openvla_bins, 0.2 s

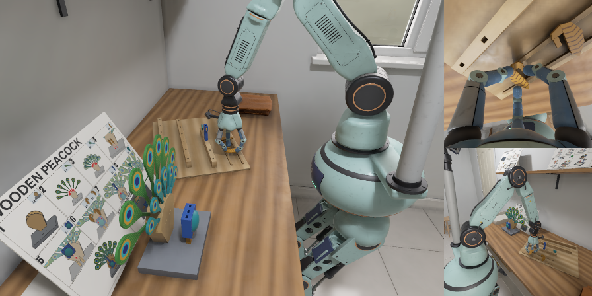R 27 -6 1065, -1 85 53, 82 -29 48, 32, tips 0 -18 145, 17 9 146, -31 17 146. Base. Camera 595, 2 -85 -52

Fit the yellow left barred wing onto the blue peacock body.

128 117 121 128 128 128 31 128 128 128 128 128 128 128 128 128 128 128 128
